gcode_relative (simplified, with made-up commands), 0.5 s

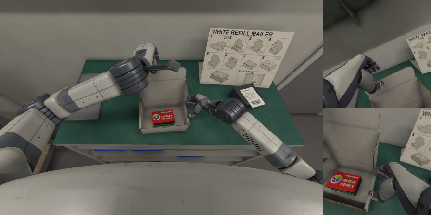R 451 -132 887, -3 50 -86, 100 0 -4, 51, tips 17 14 124, 21 79 125, 4 80 125, -13 80 121, -27 82 109. L 516 22 1114, 41 -24 -88, -91 -8 -41, 38, tips 15 -20 124, 22 -73 125, 4 -73 125, -13 -74 121, -28 -76 109. Base. Head 0 60. Camera 115 0 1485, 50 0 -86, 0 -100 0

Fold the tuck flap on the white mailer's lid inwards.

T1 G91 G1 X0.5 Y0.0 Z-0.2 A0.0 B0.0 C0.0 S50.0
T1 M100 (thumb) -2.1 0.4 0.9
T2 G91 G1 X1.5 Y1.1 Z-40.3 A0.0 B0.0 C0.0 S37.9
